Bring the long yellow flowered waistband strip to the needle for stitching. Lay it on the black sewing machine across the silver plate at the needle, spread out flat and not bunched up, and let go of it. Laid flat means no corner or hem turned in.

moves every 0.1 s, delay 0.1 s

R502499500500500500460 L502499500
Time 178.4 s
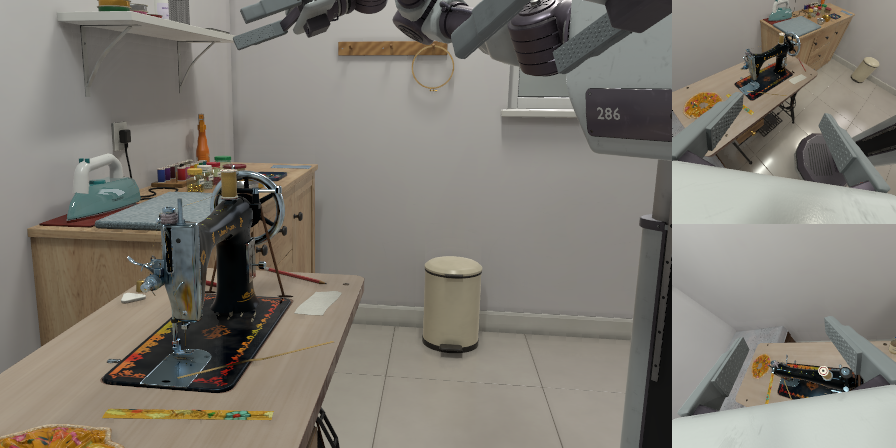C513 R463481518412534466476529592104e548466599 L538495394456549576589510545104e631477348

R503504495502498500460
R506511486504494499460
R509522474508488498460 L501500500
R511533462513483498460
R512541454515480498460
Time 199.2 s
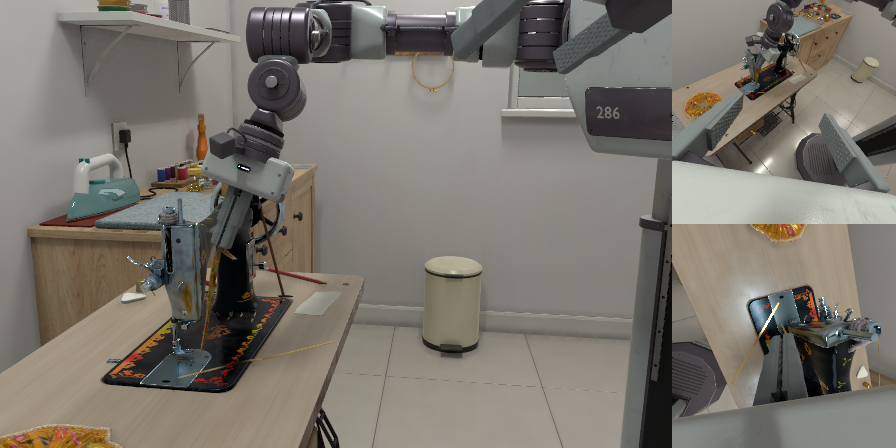C513 R462559459465591478407470520002e498480533 L538495394456549576589510545104e631477348

R524526496499501498500
R528529496498501495500
R531531495498501492500
R533531495498501491500
R535531494498501491500
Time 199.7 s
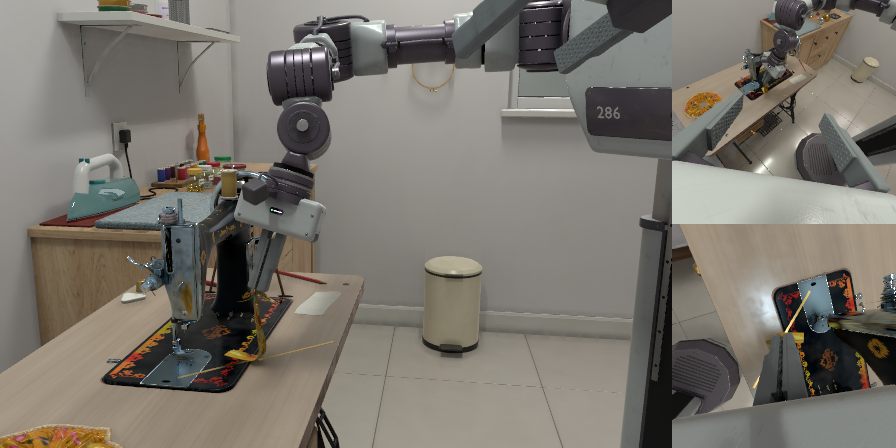C513 R476574457473593476405478522002e498488531 L538495394456549576589510545104e631477348

R536530495498501491500
R536527494498501492500
R534525495498501493500
R531523495498501493500
R523521497498501493500e502513495
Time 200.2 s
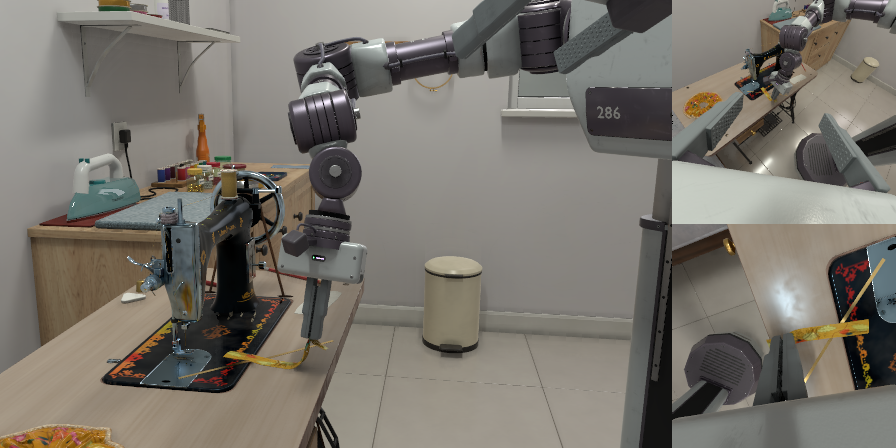C513 R495591453488596473403494525002e499500529 L538495394456549576589510545104e631477348

R516519498498501495500
R509515499499500497500
R504511500
R502506501
hold
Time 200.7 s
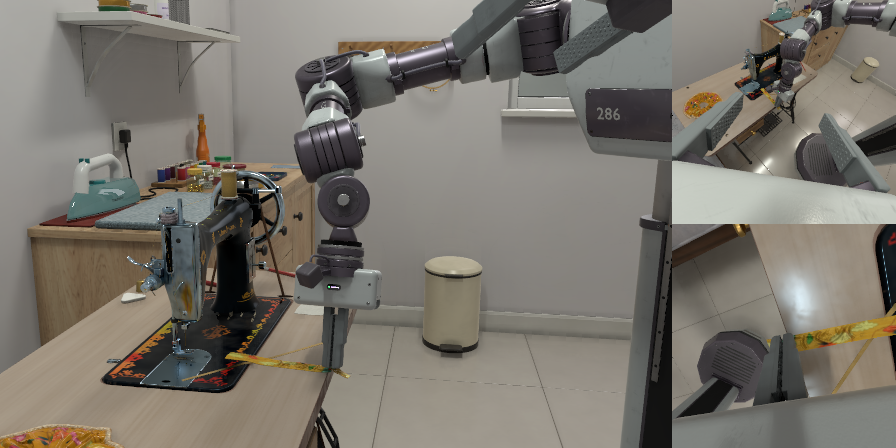C513 R500599452493596472403500525002e500504528 L538495394456549576589510545104e631477348

hold
R499499501
R497499501
R494499501
R491499502
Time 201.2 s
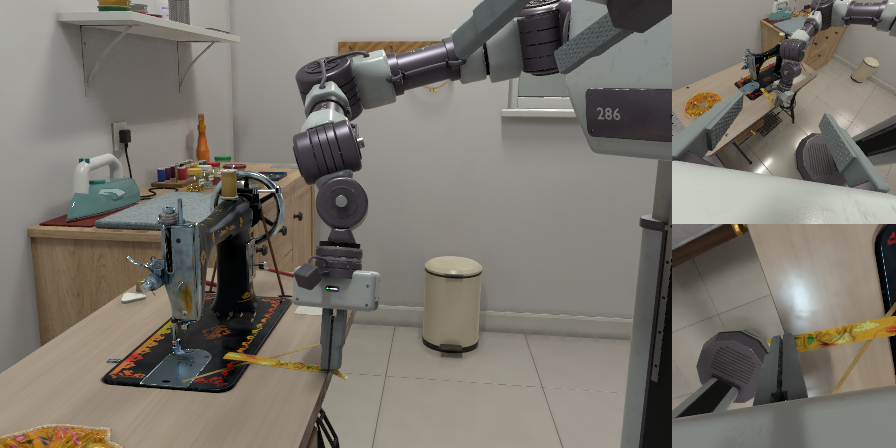C513 R498598452493596472403500525002e500504528 L538495394456549576589510545104e631477348

R488499503
R486499503
R487499503
R490499502
R494499501
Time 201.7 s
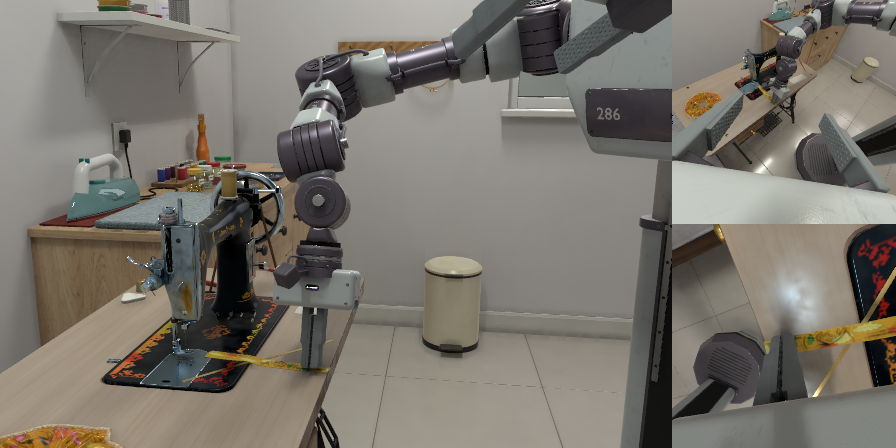C513 R492598453493596472403500525002e500503529 L538495394456549576589510545104e631477348

R496500501
hold
hold
R501499501
hold
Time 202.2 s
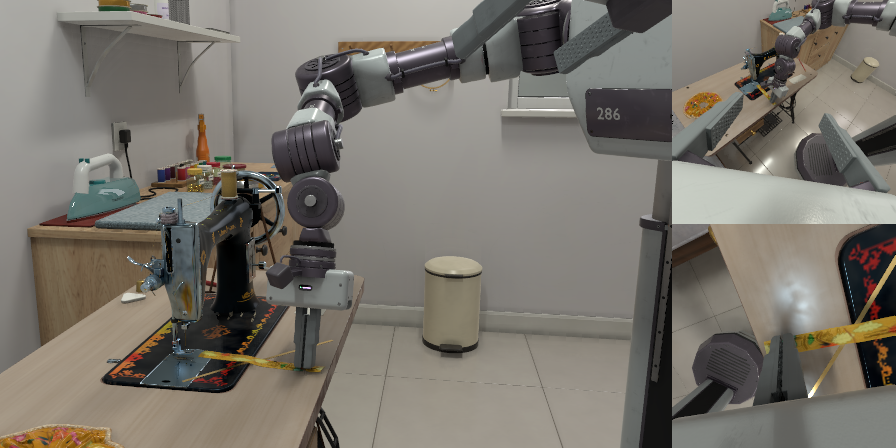C513 R490599454493596472403500525002e500503529 L538495394456549576589510545104e631477348

hold
R498499501
R496499501
R491499502
R487499503500499500500
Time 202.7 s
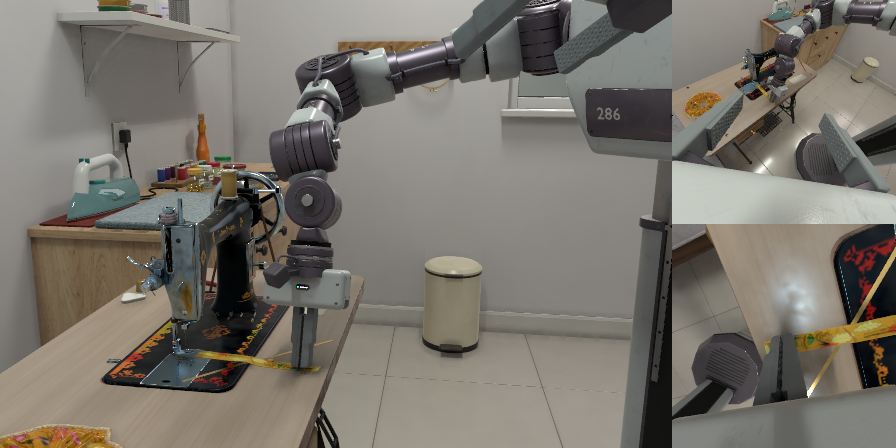C513 R489599454493596472403500525002e500503529 L538495394456549576589510545104e631477348

R483499503
R481499504500498500500
R480498504
R480498504500498501500
R480497504500497502500
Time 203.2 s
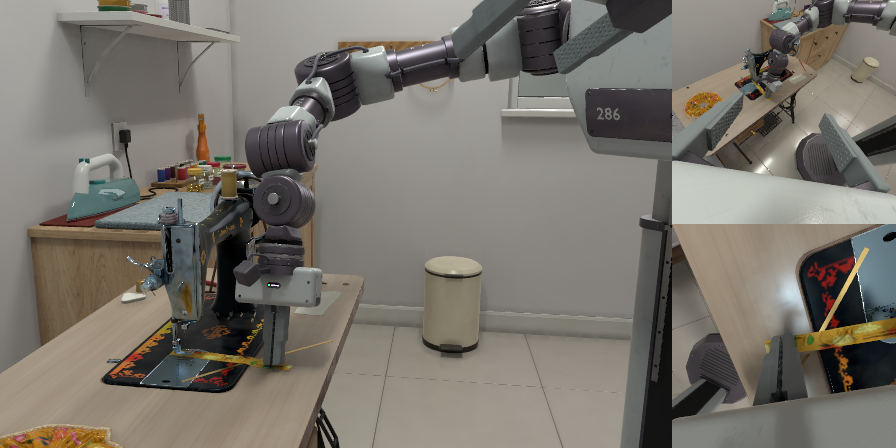C513 R479598456494596472403500523002e500502529 L538495394456549576589510545104e631477348

R481497504500497503500
R483497503501498505500
R486497503501498507500
R490498502501499506500
R494499502501500504500
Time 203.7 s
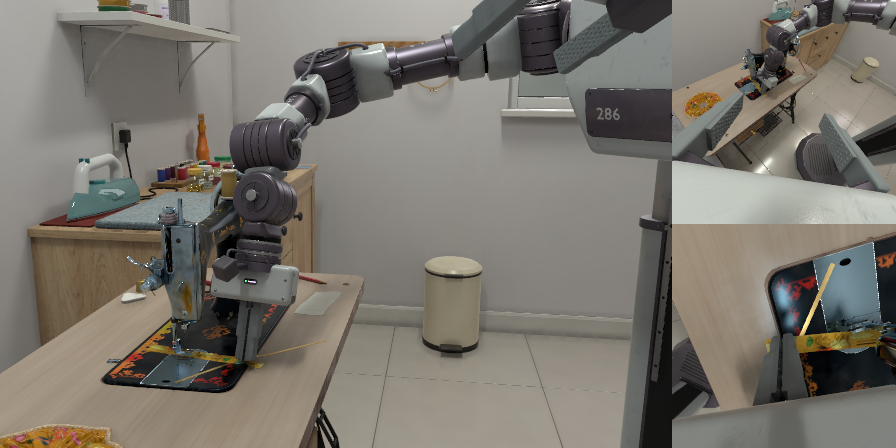C513 R469597457487595472402492518002e499501528 L538495394456549576589510545104e631477348

hold
R500499501
hold
hold
hold
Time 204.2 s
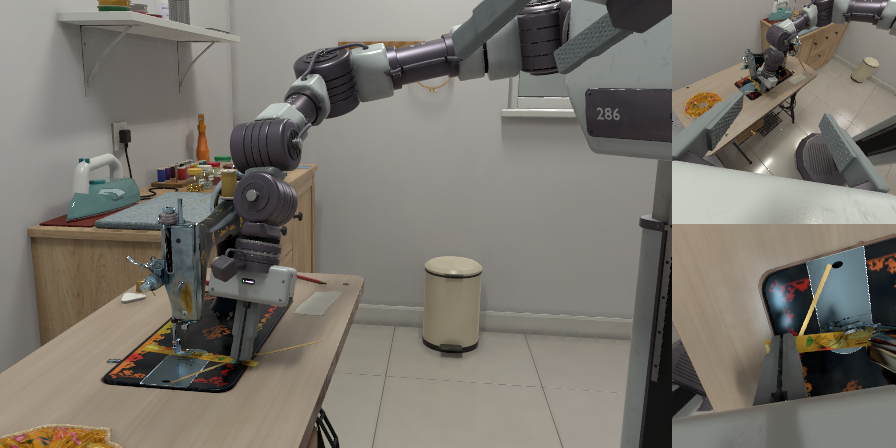C513 R468597457485595473402490518002e499500528 L538495394456549576589510545104e631477348

R504499499500500499500
R508500498499500497500
R514500496498501494500
R519500494498501492500
R522501493499501494500
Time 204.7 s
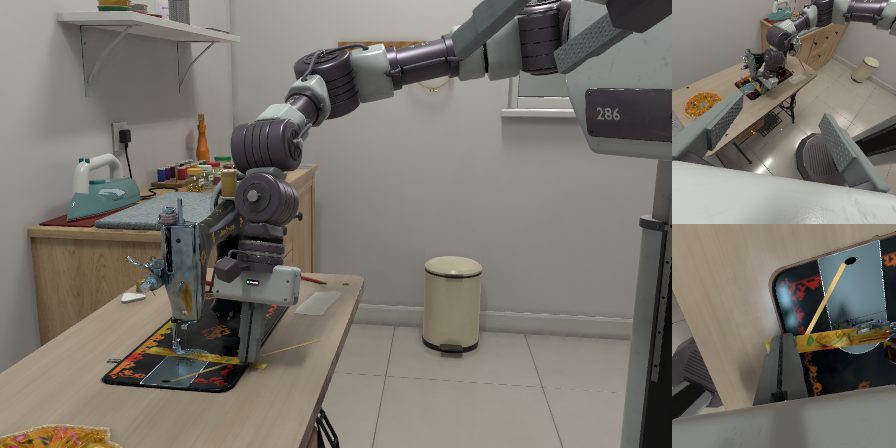C513 R472598456491595472402496519002e499501527 L538495394456549576589510545104e631477348

R524503495500502497500
R526502497500502499500
R525500498500502500500
R523499500500502500500
R520499501
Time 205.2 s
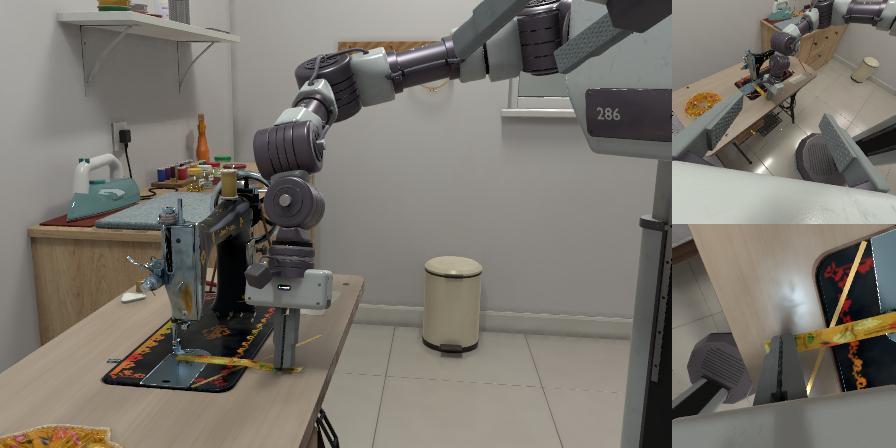C513 R486599454493596472403500523002e500503528 L538495394456549576589510545104e631477348

R514499501500501500500
R509499501
hold
hold
hold
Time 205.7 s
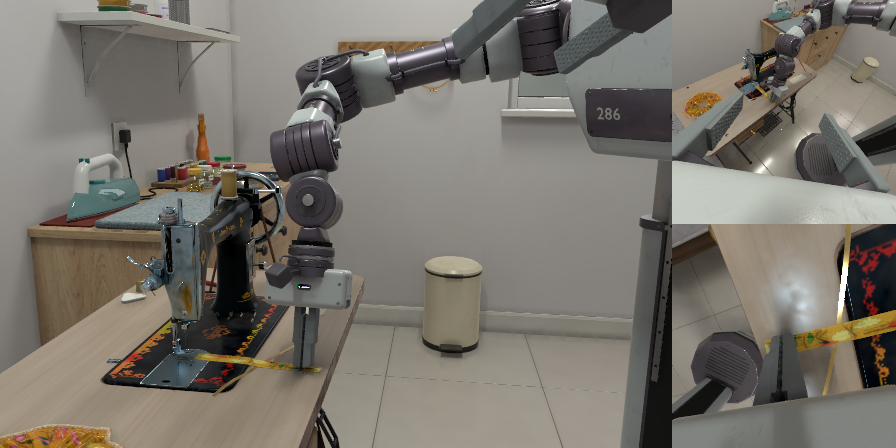C513 R490598454493596472403500524002e500503529 L538495394456549576589510545104e631477348

R500499502500498500500
R498499505500496500500
R494499508500494500500
R490499511500492500500
R486499511499492500500e499494503
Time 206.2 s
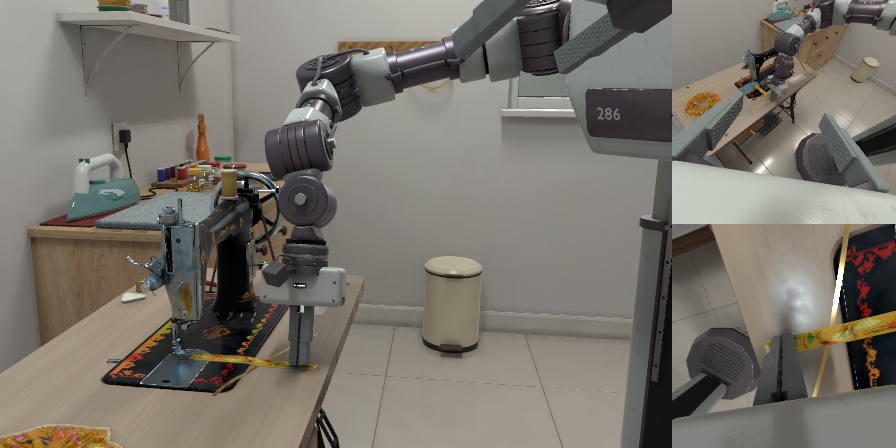C513 R488598456495596472401500517002e500503531 L538495394456549576589510545104e631477348

R482499509499494500500
R479498505500497500500
R478498502500500501500
R478497498500503502500
R478497496501505504500
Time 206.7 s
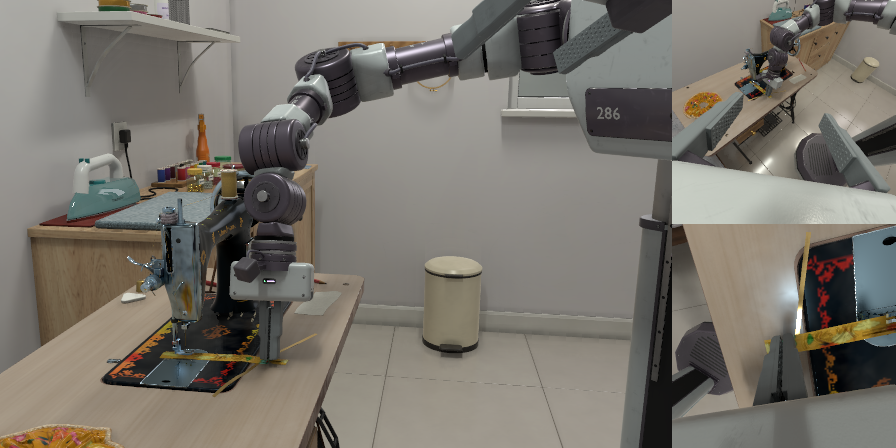C513 R477598459496596471401499510002e500500531 L538495394456549576589510545104e631477348

R481497495501505506500
R485498496501505507500
R490498497501503505500
R494498499500502503500
R498499500500501502500
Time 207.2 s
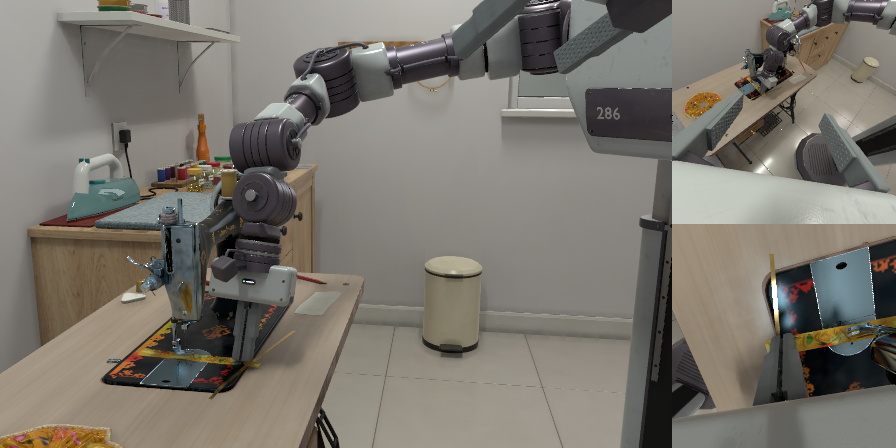C513 R468597457486595473402490518002e499500527 L538495394456549576589510545104e631477348

hold
hold
hold
R500499501500500500512
hold
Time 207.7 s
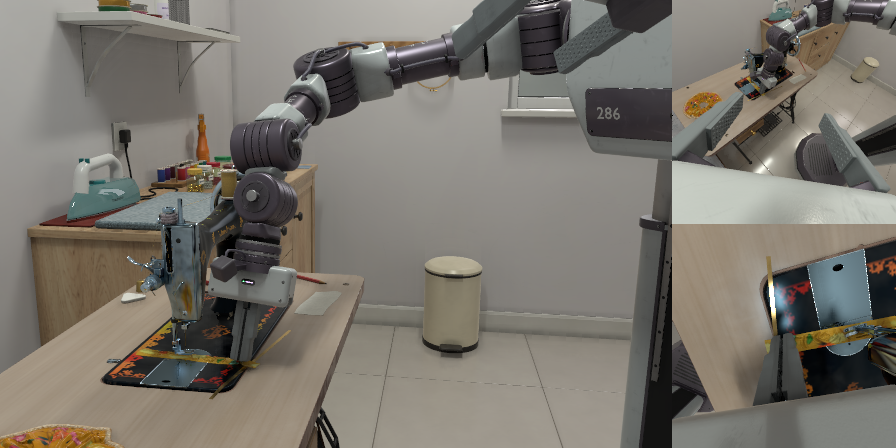C513 R468597457485595473402490518002e499500527 L538495394456549576589510545104e631477348

hold
hold
hold
hold
R502496502502500499500
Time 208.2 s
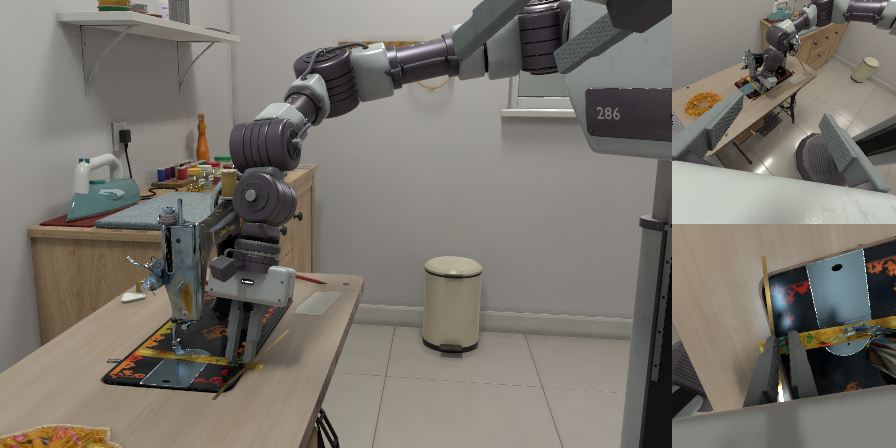C513 R468597457485595473402490518014e499500527 L538495394456549576589510545104e631477348

R504492504506500497500
R506491505510500495500
R509494504514500494500
R509499503515500493500
R507506502514500493500
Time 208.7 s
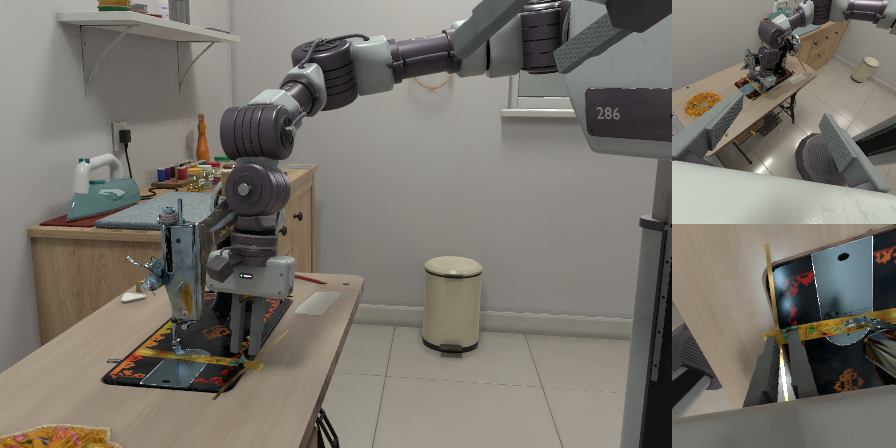C513 R471595458493599489402495517014e498497518 L538495394456549576589510545104e631477348

R504510502510500496500
R502509501
R501506502
R501502502500500500500
hold
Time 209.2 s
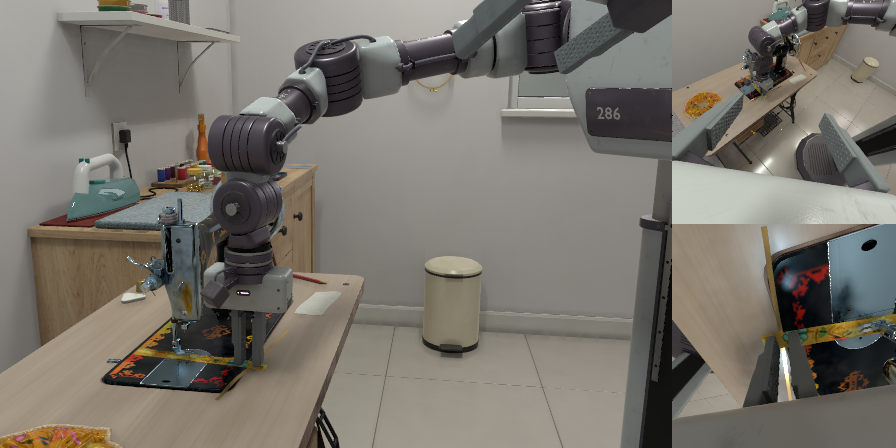C513 R472599459498600500401498517014e500498505 L538495394456549576589510545104e631477348

hold
hold
hold
R502493502
R504485505499500500500
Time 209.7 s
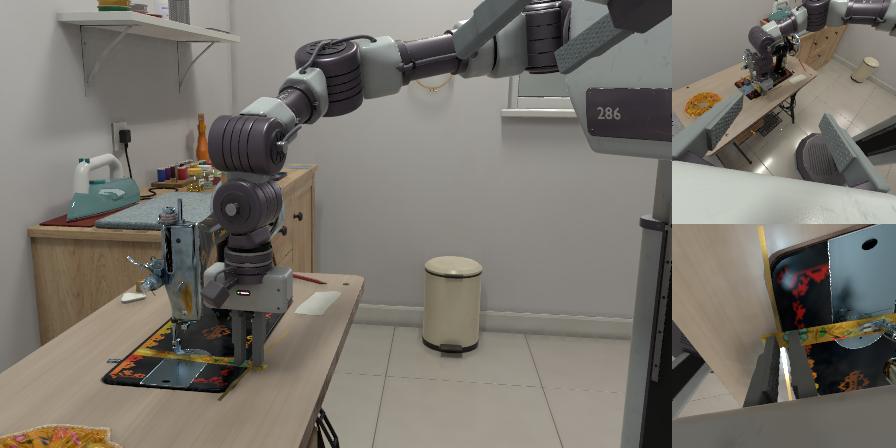C513 R472598459498600501401498517014e500499505 L538495394456549576589510545104e631477348

R508480512495501500500
R515480520490502500500
R518486527488502501500
R518495531488502500500
R516503531488503500500
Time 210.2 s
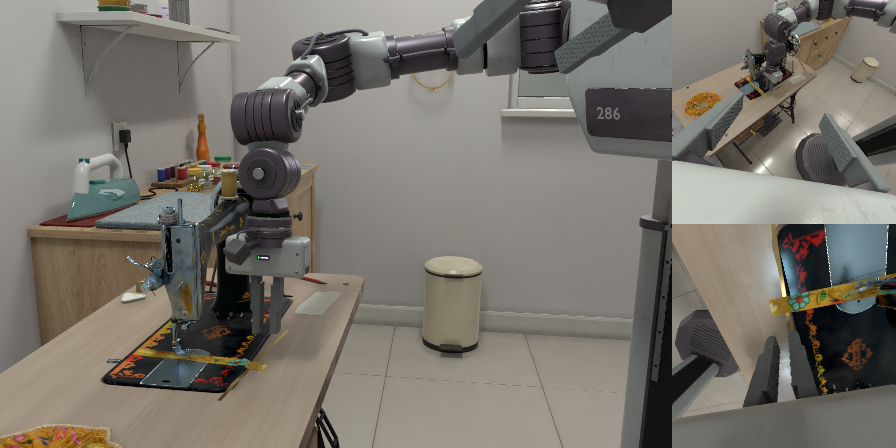C513 R478590468496599487402499519014e498494526 L538495394456549576589510545104e631477347

R513508528489502500500
R509514521493501500500
R506517513
R503515506
R502509502
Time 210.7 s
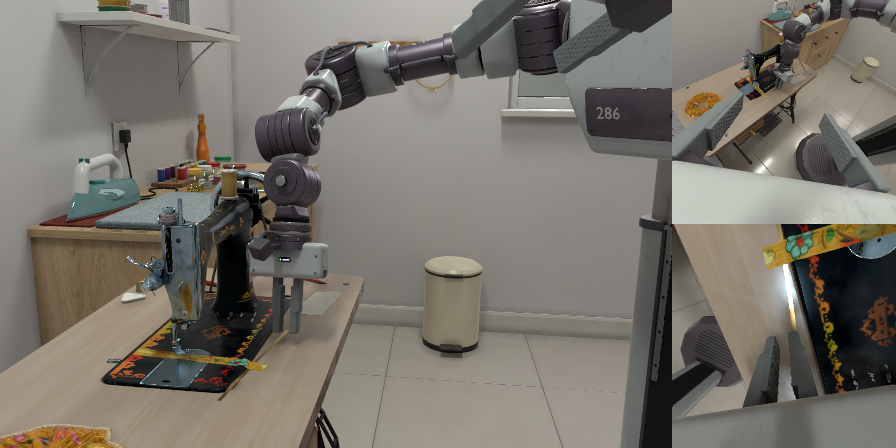C513 R483597479496597475402501522014e503498549 L538495394456549576589510545104e631477348

R504504499500503500500
R507500498500506500500
R513499496499510500500
R516500495499514500500
R518499493500517500500
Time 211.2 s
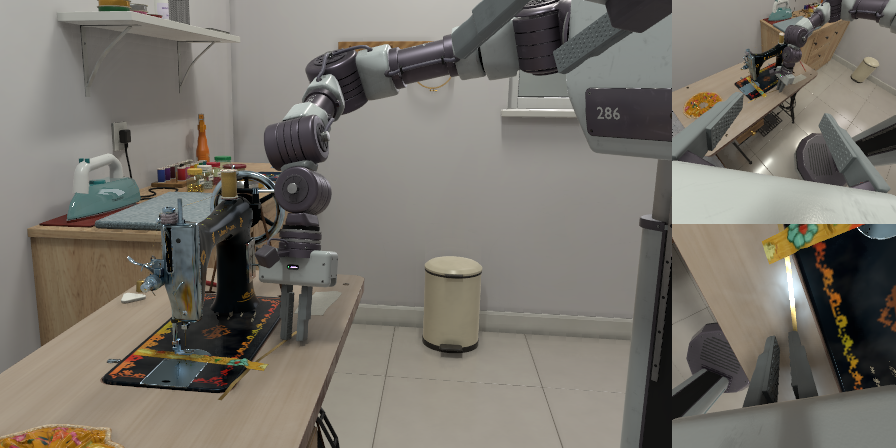C513 R486599478493596475406502533014e504500549 L538495394456549576589510545104e631477348

R518500491500517500500
R518500489500517500500e496504485
R516499490500516500500
R512499493500512500500
R508499495500508500500
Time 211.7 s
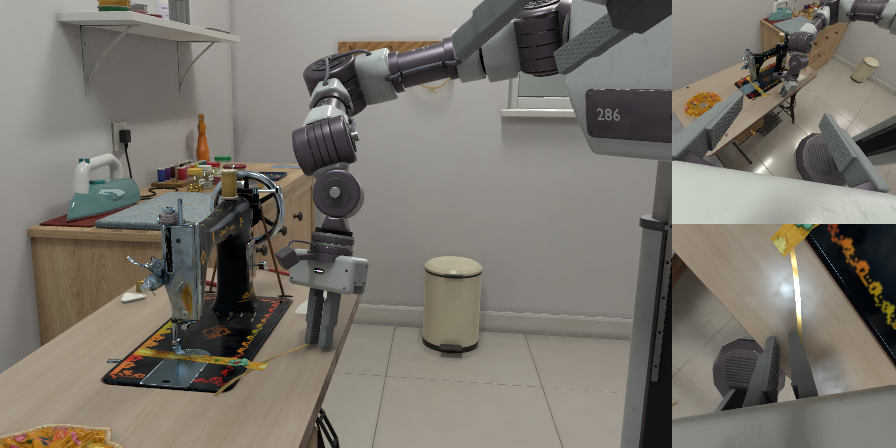C513 R495598473486596478420502560014e503502545 L538495394456549576589510545104e631477348

R504495498
R502490500
R502486501
R502485501
R501490501
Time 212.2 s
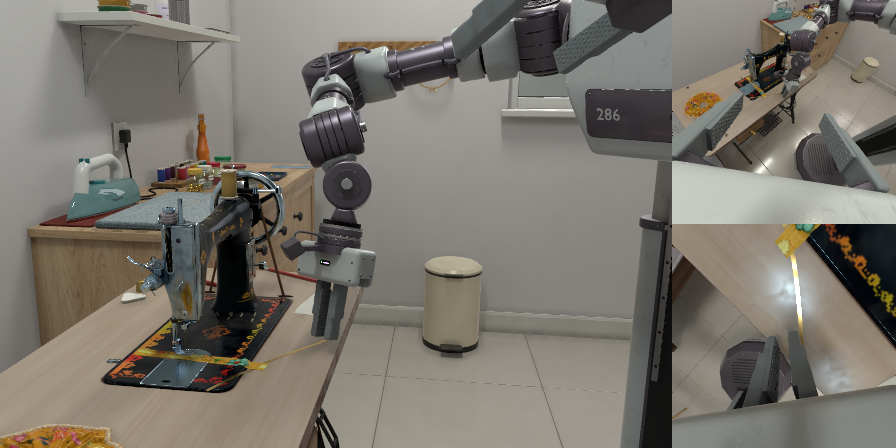C513 R497594472485596478423502564014e502501543 L538495394456549576589510545104e631477348

hold
hold
hold
hold
R501490501501500502540
R503479501502500504540
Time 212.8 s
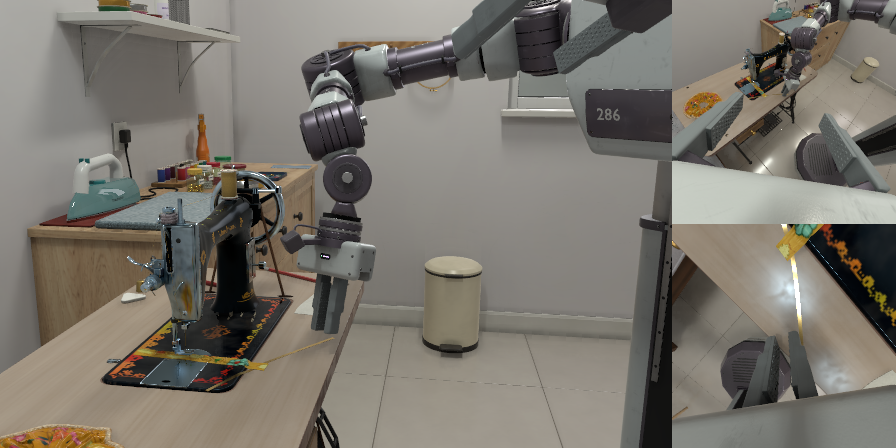C513 R497592472485597479423502564014e502500544 L538495394456549576589510545104e631477348

R507467501503500506540
R510460501505500507539e491473478
R513459501505500508500e490462469
R514462503505500508500e491458466
R512472504504500506500e496464471
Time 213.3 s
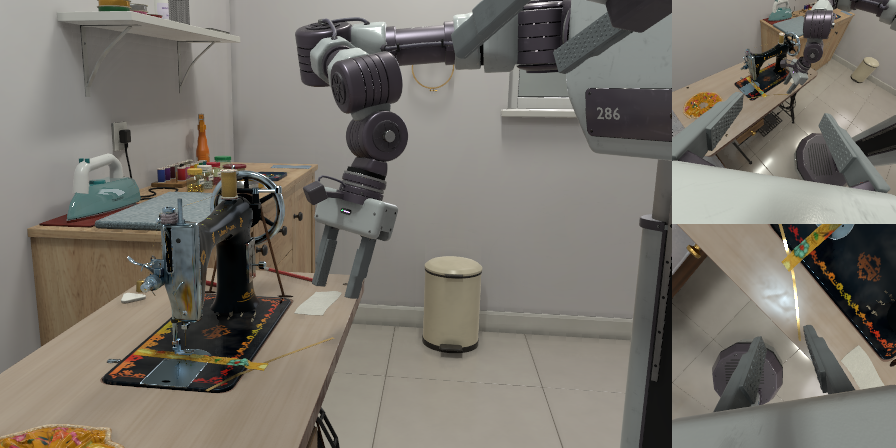C513 R501574473473595485423488563054e499488536 L538495394456549576589510545104e631477348

R508482503503500503500e498474478
R504491503e500484487
R502497502e500496496
R502500501500500500500e500502498
hold
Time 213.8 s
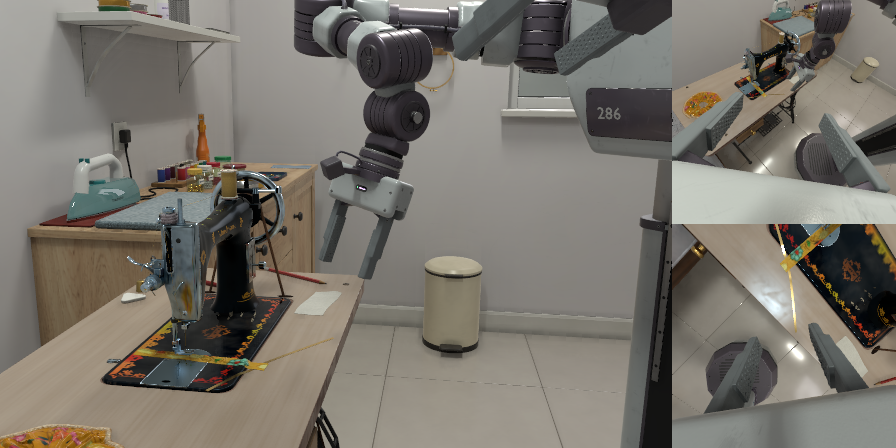C513 R504567474469594488424483563062e498476527 L538495394456549576589510545104e631477348

hold
hold
hold
hold
R501500500
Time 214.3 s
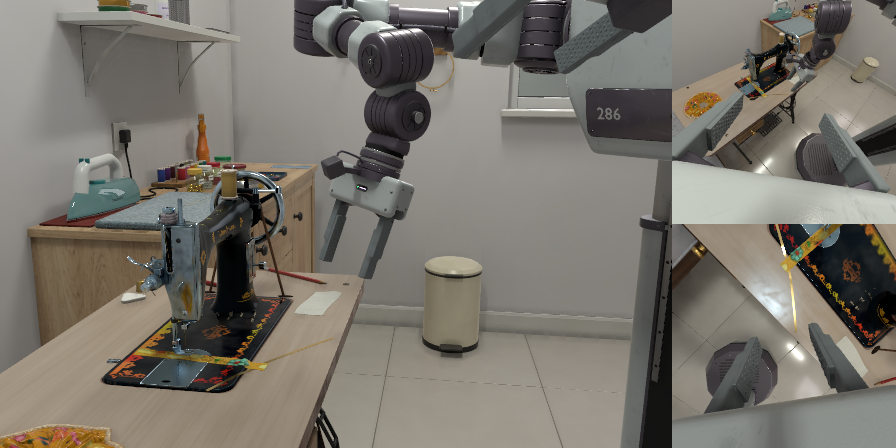C513 R504567474468594488424483563062e498476527 L538495394456549576589510545104e631477348

hold
hold
hold
hold
hold
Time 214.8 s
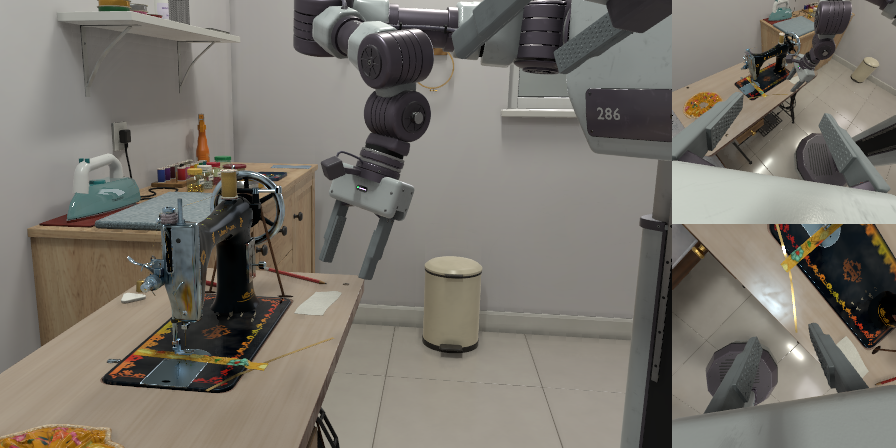C513 R504568474469594488424483563062e498477527 L538495394456549576589510545104e631477348

done
